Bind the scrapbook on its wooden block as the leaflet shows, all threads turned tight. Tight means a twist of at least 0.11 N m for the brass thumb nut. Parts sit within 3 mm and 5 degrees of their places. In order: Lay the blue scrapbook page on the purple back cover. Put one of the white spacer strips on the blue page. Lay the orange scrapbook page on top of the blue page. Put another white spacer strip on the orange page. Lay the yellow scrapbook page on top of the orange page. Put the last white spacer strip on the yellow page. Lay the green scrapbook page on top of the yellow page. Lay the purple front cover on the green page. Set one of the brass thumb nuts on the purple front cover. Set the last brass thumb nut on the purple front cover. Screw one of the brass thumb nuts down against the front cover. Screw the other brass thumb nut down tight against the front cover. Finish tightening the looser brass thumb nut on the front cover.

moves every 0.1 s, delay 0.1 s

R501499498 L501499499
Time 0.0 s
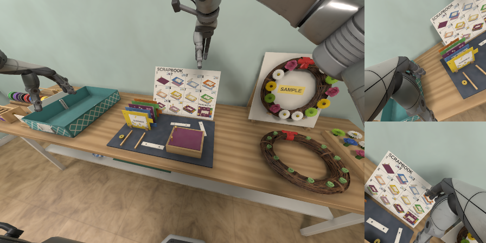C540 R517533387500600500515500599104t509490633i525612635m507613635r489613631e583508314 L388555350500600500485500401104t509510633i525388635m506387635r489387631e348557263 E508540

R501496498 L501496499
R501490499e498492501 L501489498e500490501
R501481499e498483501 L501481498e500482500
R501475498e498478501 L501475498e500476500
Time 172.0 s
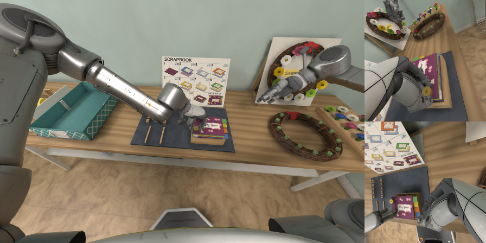C548 R587583358416535458505582557005t516535635i517566635m507547580r489544571e647545278 L518617345500600501403500476017t516468634i526435635m507435635r489455562e421517327 E497548

L500498502500548499500t501480494m499508497r500499499e576473491
L499498501500552501500t501480494r500499499e553504501
L497499499499555502500t501480494e531529511
L497501499499555502500t501481494e520542515
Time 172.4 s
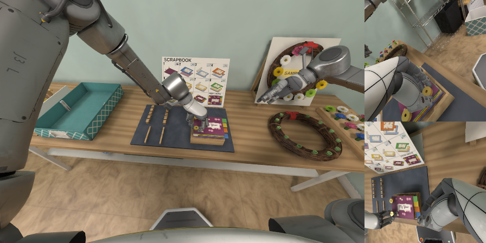C548 R587583358416535458505582557005t516535635i517566635m507547580r489544571e646545278 L517616346502600501412501547017t516468634i526435635m507435635r489454560e447503324 E497548

L498501499500556501500t501481494m500509496e519548515
L500499499500556501500t501481494e521550512
L500499500500555501500t501481494e524550509
L500500501500554501500t501481494e532538502
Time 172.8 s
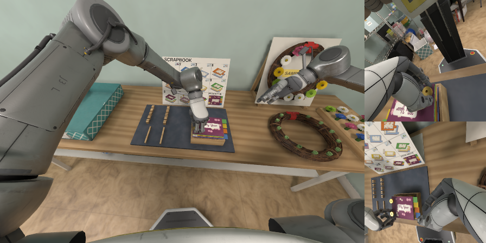C548 R587583358416535458505582557005t516535635i517566635m507547580r489544571e647545277 L517617345501600500475500597017t516468634i526435636m507435635r489454560e455520329 E497548

L500500500500542501500t501481494
L501499498500521501500t501481494
Lt501481494
L499499499501501500500t501481494i497510496
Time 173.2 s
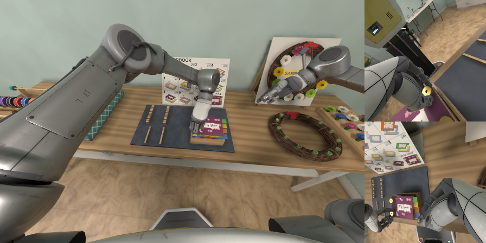C548 R587583358416535458505582557005t516535635i517566635m507547580r489544571e646545278 L516617346500600499533501594017t516467634i526435636m507435635r489454560e464529329 E497548

Lt500481494
L500499499t500481494
Lt500481494
Lt500481494
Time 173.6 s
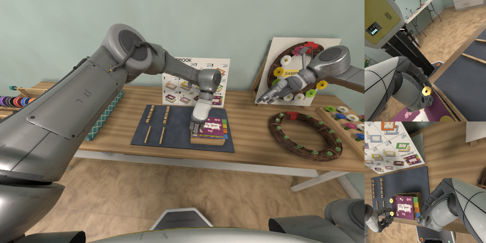C548 R587583358416535458505582557005t516535635i517566635m507547580r489544571e646545278 L517617346500600500534500594017t516468634i525435635m507435635r489454560e464529329 E497548

Lt500486496i499508498m500506498
L498498500500499500500t500495499i500503499m500502499
L498497500500497500500t500501500i500499500m500499500
L498496500500490500500
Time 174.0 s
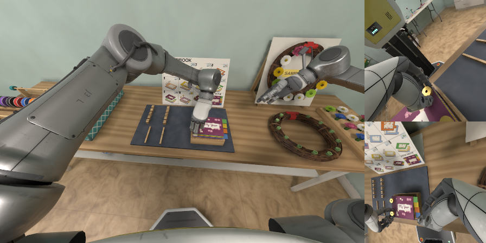C548 R587583358416535458505582557005t516535635i517566635m507547580r489544571e646545278 L517617346500600500533500595018t515468634i526434636m507434636r489454560e464529329 E497548

L498494499500480500500t500501500i499499500
L498494499500465499500t500501500m500500499
L498494499500452499500t500503500i500498500m500498500
L498494499500446499500i500497499m500497499
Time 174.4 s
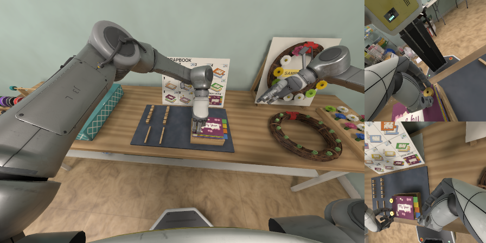C548 R587583358416535458505582557005t516535635i517566635m507547580r489544571e646545278 L516615346500600500494500600022t515470634i525432636m507432635r489454560e456528331 E497548

L499494499500445499500t500501500
L499496498500445499500i500497500m500497500r500501504e453482495
L499498498500444499500r500503507
L499498498500444499500r500503507
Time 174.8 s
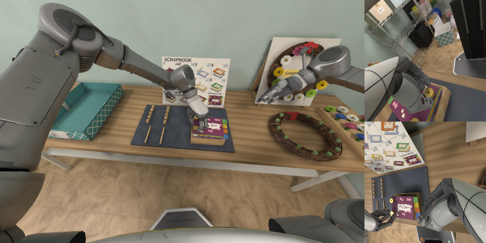C548 R587583358416535458505582557005t516535635i517566635m507547580r489544571e647545278 L517613346499600500424499565027t515471634i525429635m507428635r489454562e436521331 E497548

L499498498500445499500r500501506
L499499499501445499500r500500504
L500499499501445499500r500500503
L500499498501445499500
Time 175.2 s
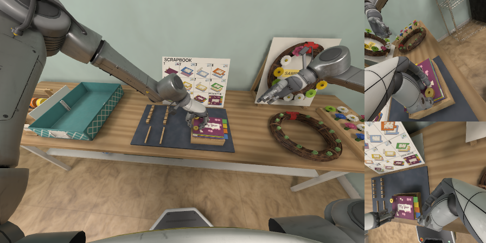C548 R587583358416535458505582557005t516535635i517566635m507547580r489544571e647545278 L517613346499600500401499489027t515471634i525428635m507428635r489456570e427510326 E497548

L499499498501444499500r500500501
L499499499501445500500
L498499500501445501500e549484492
L498500499501445501500e545496496
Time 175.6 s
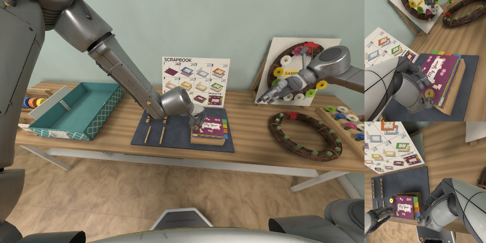C548 R587583358416535458505582557005t516535635i517566635m507547580r489544571e647545278 L517613346501600499440500420027t515471634i525428635m507428635r489457571e439498322 E497548

L497501498501445501500e541507500
L498503498501445502500
L498506498501445502500
L499507498501444502500e539524503
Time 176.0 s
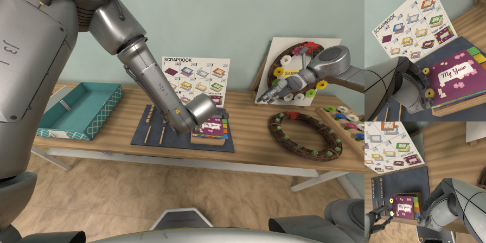C548 R587583358416535458505582557005t516535635i517566635m507547580r489544571e647545278 L517614347501600499518499402027t515471634i525428635m507427635r489457571e456498320 E497548

L500506497501449501500e528530507
L499504497500468501500e519520504
L498501498500488501500
hold
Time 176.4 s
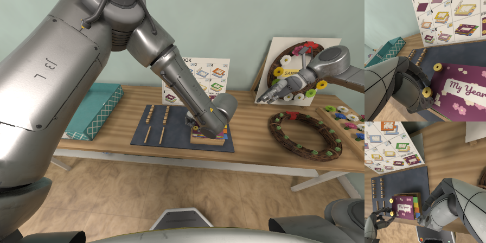C548 R587583358416535458505582557005t516535635i517566635m507547580r489544571e646545278 L517616346501600500569500428027t515471634i525428635m507427635r489456571e468506321 E497548

L499499498
Lt500499500i500502500m500502500
Lt501495500i500505500m500505500
L499500500m500505500
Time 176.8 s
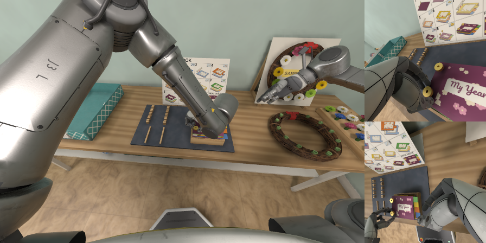C548 R587583358416535458505582557005t516535635i517566635m507547580r489544571e646545278 L517616346500600500570500428026t515471634i525429635m507428635r489457571e468507322 E497548

L499499500500501500500t501496500i500505500m500505500
L499499500500503500500t500501500i500505500m500505500
L499499499500508500500i500503500m500501500
L499500499500516500500t501491498i500503499m500503498r500500499
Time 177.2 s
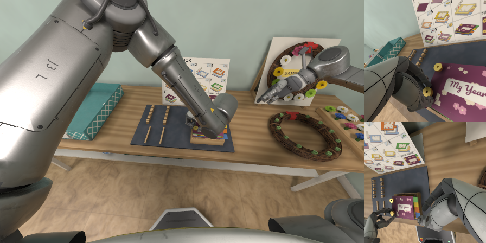C548 R587583358416535458505582557005t516535635i517566635m507547580r489544571e646545278 L517617346500600500567500426020t515470635i526434636m507434636r489457571e468507322 E497548

L499500499500532500500t502482495i499505498m500505497r500500497
L499499498500547500500t502480494i499507497m500507497e468494505
L499499498500554499500t502479494i499508497m500508497r500500497
L499499499500556499500t502480494r500500497e450501508
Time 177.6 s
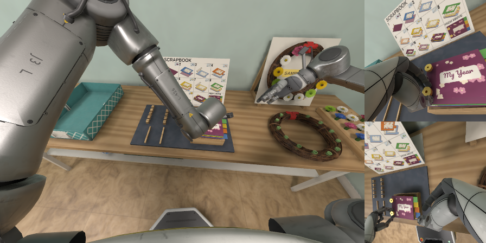C548 R587583358416535458505582557005t516535635i517566635m507547580r489544571e646545278 L517617346499600500521500402017t516467634i526434635m507434635r489456568e460504323 E497548

L498499499500556499500t502480494i498508497m499509496r500500497
L498499498500556499500t502480493r500500497e446509505
L499499499500555499500t502480494r500499497
L498499499500556499500t502481494r500499497
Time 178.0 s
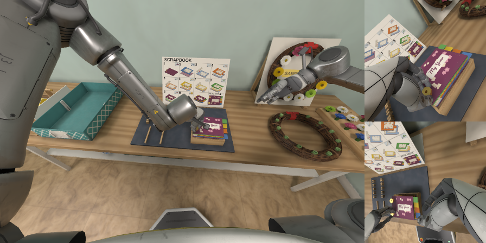C548 R587583358416535458505582557005t516535635i517566635m507547580r489544571e647545278 L517617346499600501442500419017t516467634i526434635m506434635r489456565e439506325 E497548

L498499500499556499500t502481494r500499497
L498499500499556500500t502481494r500499498
L499499500499555499500t501481494i499509497r500499498
L499499500499555499500t501481494r500498499e512517508
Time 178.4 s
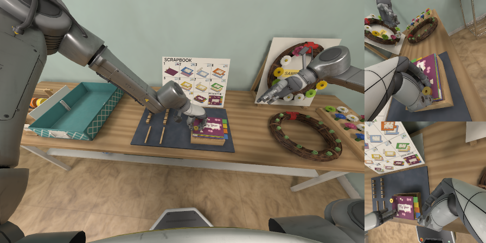C548 R587583358416535458505582557005t516535635i517566635m507547580r489544571e647545278 L517617346499600501401500488017t516467634i525434635m506434635r489455561e428510326 E497548

L499499500499555500500t501481493
L499499500500556500500t501481494
L499499500500556500500t501481494
L499499500499555501500t501481494
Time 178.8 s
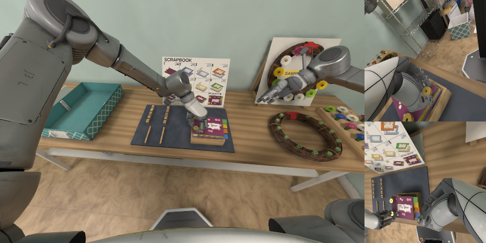C548 R587583358416535458505582557005t516535635i517566635m507547580r489544571e647545278 L517617346501600501424500564016t516466634i526435635m506434635r489453560e436516329 E497548

L500499499499555501500t501481494i498509497
L500499499500555501500t501482494
L500499499500555501500t501481494e543528499
L500499499500552501500t501481494
